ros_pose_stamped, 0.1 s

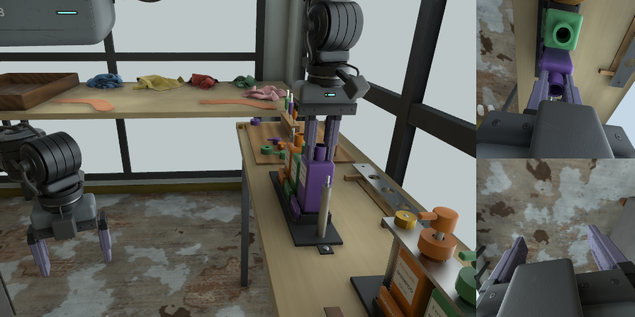R 391 24 750, 0 0 -100, 0 -100 0, 94. L 496 459 947, 0 0 -100, 33 94 0, 24. Base. Camera 938 128 1163, -85 34 -40, 37 93 1
right_pose: {position: {x: 0.3910, y: 0.0239, z: 0.7505}, orientation: {x: 1.000, y: 0.000, z: 0.000, w: 0.000}}
right_gripper: {position: 0.0940}
left_pose: {position: {x: 0.4961, y: 0.4592, z: 0.9466}, orientation: {x: -0.169, y: -0.986, z: 0.000, w: 0.001}}
left_gripper: {position: 0.0240}
base: {forward: 0.0000, left: 0.0000, turn_left: 0.000}

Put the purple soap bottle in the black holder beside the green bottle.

right_pose: {position: {x: 0.3910, y: 0.0238, z: 0.7507}, orientation: {x: 1.000, y: 0.000, z: 0.000, w: 0.000}}
left_pose: {position: {x: 0.4961, y: 0.4592, z: 0.9386}, orientation: {x: -0.169, y: -0.986, z: 0.000, w: 0.000}}
left_gripper: {position: 0.0155}
